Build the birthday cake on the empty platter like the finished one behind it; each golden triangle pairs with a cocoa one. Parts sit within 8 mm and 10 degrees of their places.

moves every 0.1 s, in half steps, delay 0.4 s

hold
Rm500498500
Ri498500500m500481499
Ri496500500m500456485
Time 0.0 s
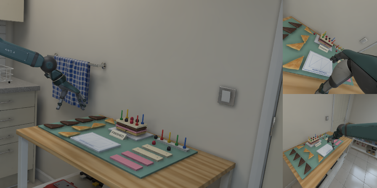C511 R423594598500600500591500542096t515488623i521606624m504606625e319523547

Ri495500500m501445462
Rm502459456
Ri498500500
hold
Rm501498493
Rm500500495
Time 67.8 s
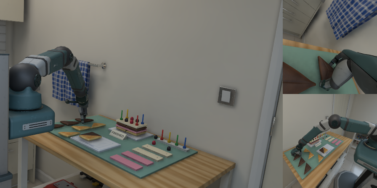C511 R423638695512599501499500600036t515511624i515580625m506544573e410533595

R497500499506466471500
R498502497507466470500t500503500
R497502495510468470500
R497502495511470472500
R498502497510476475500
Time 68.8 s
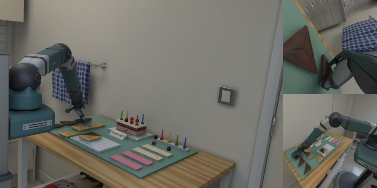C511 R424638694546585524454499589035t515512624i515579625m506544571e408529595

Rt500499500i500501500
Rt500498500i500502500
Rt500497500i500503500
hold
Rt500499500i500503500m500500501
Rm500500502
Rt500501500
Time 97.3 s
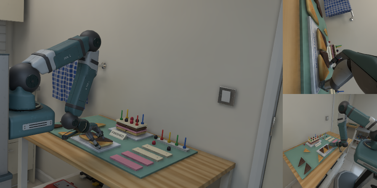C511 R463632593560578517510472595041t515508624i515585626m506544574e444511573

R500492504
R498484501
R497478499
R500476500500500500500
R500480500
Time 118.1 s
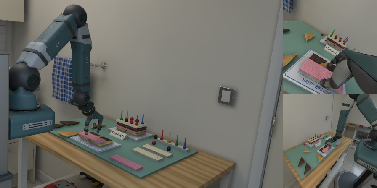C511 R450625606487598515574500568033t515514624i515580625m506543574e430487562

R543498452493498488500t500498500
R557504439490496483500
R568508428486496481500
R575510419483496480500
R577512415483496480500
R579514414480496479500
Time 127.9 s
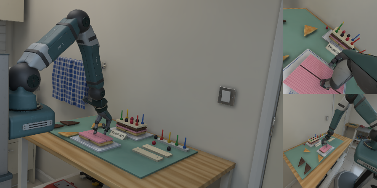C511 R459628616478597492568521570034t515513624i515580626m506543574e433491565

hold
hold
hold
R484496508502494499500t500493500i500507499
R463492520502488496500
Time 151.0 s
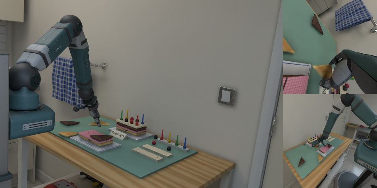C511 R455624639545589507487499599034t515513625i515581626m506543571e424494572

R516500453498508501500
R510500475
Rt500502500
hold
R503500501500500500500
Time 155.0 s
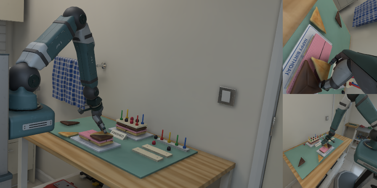C511 R464625612552585487477528593040t515509625i515585626m506543574e429489565

R502486499
R502480499
R500476500
R500478500
R500484500
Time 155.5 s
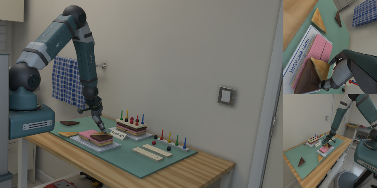C511 R464624611551585487478528593040t515509625i515585626m506543574e429488563

R500490500
hold
hold
hold
R490498513502502503500t500497500i500503500
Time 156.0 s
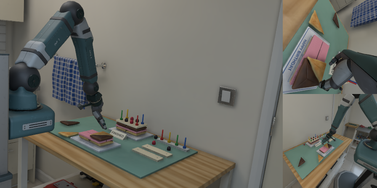C511 R464619611551585487478528593040t515509625i515585626m506543574e427484561

R475496527505502504500
R459500544507502507500
R447504559509504511500
R438508571508506514500
R429510576509506515500
R424512579510508517500
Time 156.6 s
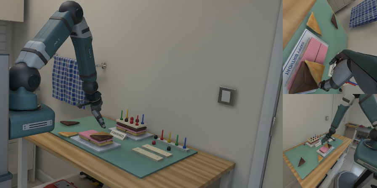C511 R460618615549586488478525594043t515507625i515587626m506543574e424485562

R425512581510508517500
R425514581510508517500
R424514579510510517500
R424514579509510518500
R426516578509510518500
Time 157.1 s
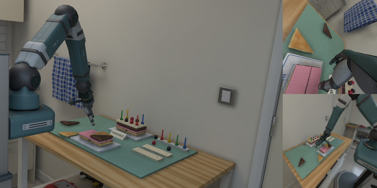C511 R444621632538592492481516597044t515506625i515587626m506543574e419489570

R426518578507512519500
R428520577507512519500
R434520571506512517500
R441518564507510515500
R455516549505508511500
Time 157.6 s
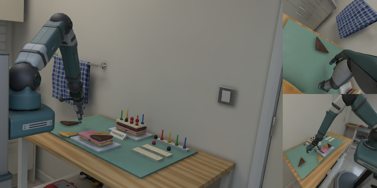C511 R424625654522597497489506599044t515506625i515587626m506543574e410497580

R468514532504506510500
R483510515
hold
hold
hold
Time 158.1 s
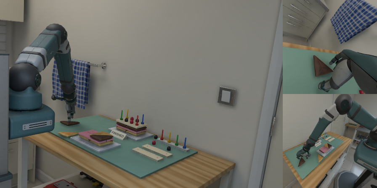C511 R407631673506600499499501600044t515506625i515587626m506543574e403510588

R500510500
R501522502
R501526502
R502522499
R502514499
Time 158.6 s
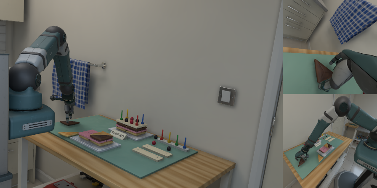C511 R405632674505600500500500600044t515506625i515587626m506543574e403511589

R500510500
R500506500500498500500
hold
R500500500500500500500
hold
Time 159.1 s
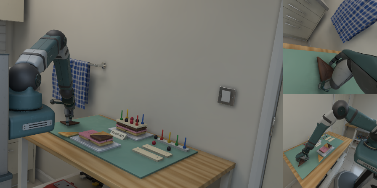C511 R405638674505600500500500600044t515506625i515587626m506543574e403515591

Rt500503500i500497500
hold
Ri500497500
Rt500503500i500497500
Ri500496500
Ri500496500
Rt500503500i500496500
Ri500495500
Rt500498500i500500499
Rt501500500i500498500m500500499
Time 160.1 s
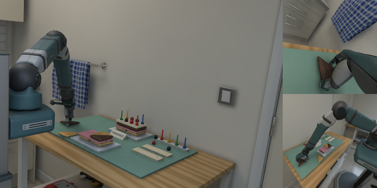C511 R405638674505600500499500600037t515511625i515581626m506543574e403515591

Ri500499500m500500498
Rt500502500i500498500m500500497
hold
Rt500502500i501498500
hold
R500498500502498499500i500498500
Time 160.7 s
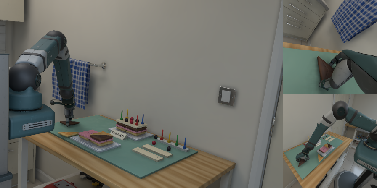C511 R405638674505600500499500600036t515510625i515579626m506543574e403515591

R499498498500490493500
R499500498501482486500t500502500
R497500499502474480500
R497502499503466475500m500500499
R496500498507464472500t500503500
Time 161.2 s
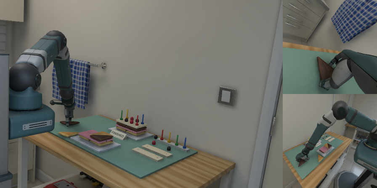C511 R405638674508600501496499600036t515510625i515579626m506543571e403515591

R498502497508464471500
R498502497507472477500i500498500
R498502497506480482500
R499500498504488491500
hold
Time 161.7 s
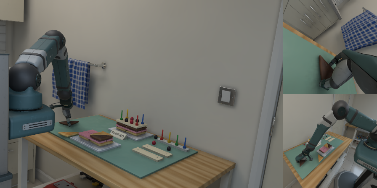C511 R405638674529595511467499594035t515511625i515579626m506543571e401515591

hold
Rt500501500
Ri500499500
Rt500499500i500501500
Rt500497500i500503500
Ri500503500
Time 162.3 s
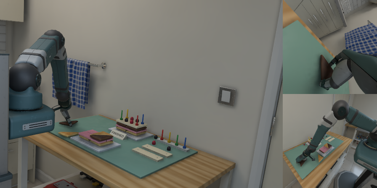C511 R405638674535592517457500590035t515511625i515579626m506543571e401515591

Ri500503500
Rt500501500i500503500m500500502
Rm500500503
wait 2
R502500499499504503500t500503500i501495500m500500501
R503500498499506506500i501496500
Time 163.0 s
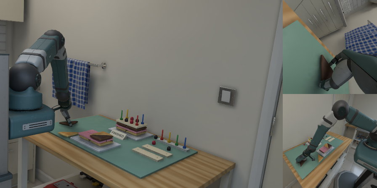C511 R405638674535592517458500591039t515510625i515584626m506543573e401515591

R504500500t500503500i500495500
Rt500500499i500499500
Rt500501500i500498500m500500499
Rt500502500m500500498
Ri500498500
Rm500500498
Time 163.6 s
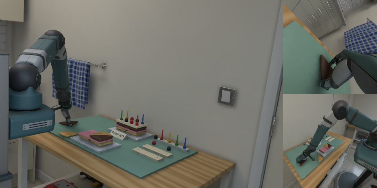C511 R406638674534593515460499592035t515511625i515580626m506543574e401515591

R500498500
R500488500t500502500i500497500
R502478496
R515468474500504500500
R530464453500506500500
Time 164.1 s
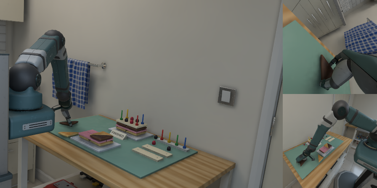C511 R406638674534593515460499592035t515512625i515580626m506543571e401515591

R542468434500508500500
R551476422498510501500
R555480417498512501500
R555482414500512500500
R557482413500514500500
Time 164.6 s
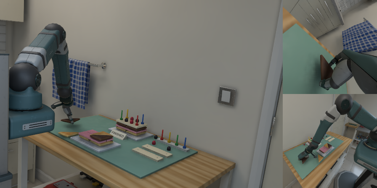C511 R411630665534593514464499593035t515512625i515579626m506543571e403505586

R558484415497514499500
R556484416497514499500t500503500
R556486416500516500500
R558486415500518500500
R559486417499518498500
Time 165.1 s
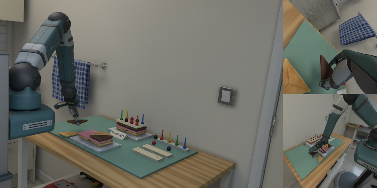C511 R424625644535593510474499597034t515512625i515579626m506543571e409495578

R555488422499518498500
R549492430499516498500
R538498446497514499500
R528502462498510501500
R517502478500506500500
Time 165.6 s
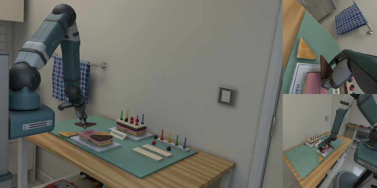C511 R439621621537593505489499599034t515512625i515579626m506543571e417487569

hold
hold
hold
hold
R499512503499498498500
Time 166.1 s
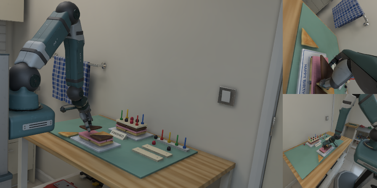C511 R446621610537593501499499600034t515512625i515579626m506543571e422485564

R499522503500496496500
R499524503500496496500
R498520501
R499516498500500500500
R500512500
R501508502
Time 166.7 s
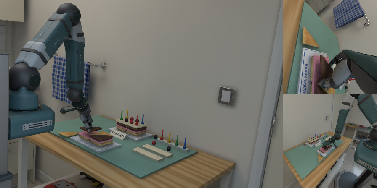C511 R446623611538592501497500600034t515512625i515579626m506543571e423487566

R500504500
hold
hold
Rt500501500
Rt500499500i501500500
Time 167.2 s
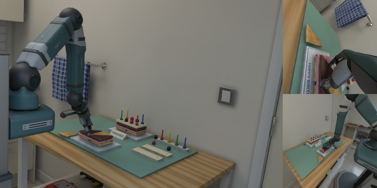C511 R446628611539592502497500600033t515513625i515579626m506543571e424491569

R500500500t500498500i500502500
Rt500496500i500505500
Rt500496500
Rt500498500i500505500m500500501
Rm500500502
Ri500501500
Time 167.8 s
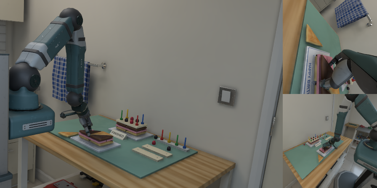C511 R446628611539592502497500600036t515511625i515581626m506543571e424491569

R500496500m500500502
R500490500
R500482500
R500476500
R500476500
R499480498
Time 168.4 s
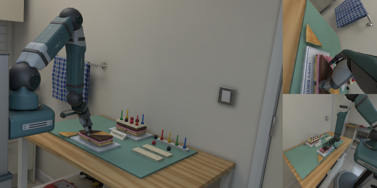C511 R446627611539592502497500600041t515509625i515585626m506543574e424490568

R500488500
R500496500
hold
hold
R498496501504508507500t500497500i500502500
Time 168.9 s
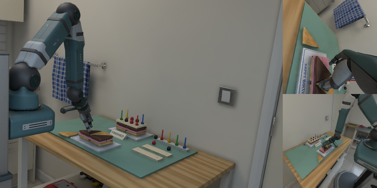C511 R446622611539592502497500600041t515509625i515585626m506543574e422486565

R495492503508516514500
R493488504511526521500
R491488505515534528500
R490488506516540534500
R489488509519544538500
R488488507517546539500
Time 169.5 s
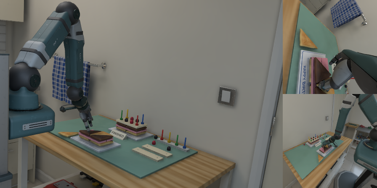C511 R445621611534594502503497600043t515507625i515586626m506543574e422485564

R487490506515546540500
R487492506515546540500
R488492507513546541500
R487492506509548541500
R487494506507548542500
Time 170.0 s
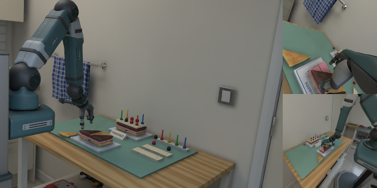C511 R441617614501599510546490588044t515506625i515587626m506543574e421482561

R487496506505548542500
R485496507501546539500
R485496507496548540500
R485498507492548540500
R485500507488548538500
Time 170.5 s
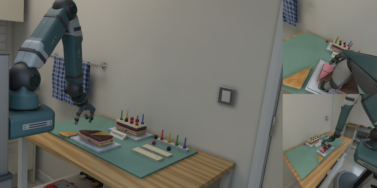C511 R436615616474593525578506562044t515506625i515587626m506543574e419481560

R484500508485550537500
R484500508481550535500
R484500508477550531500
R484500508473550528500
R484502508471550525500
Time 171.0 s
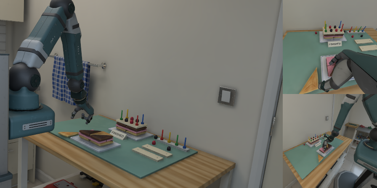C511 R431614618454580538589543517044t515506625i515587626m506543574e416480559

R482504509466548521500
R481504512463548516500
R481506512461548512500
R480508510458546507500
R481510512455544504500
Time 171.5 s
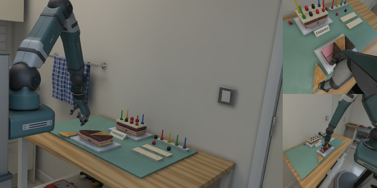C511 R426615621453577542570562465044t515506625i515587626m506543574e414482563

R481514512454544498500
R481520512454542493500
R482526513453538489500
R484534512455534488500
R487544510461528486500
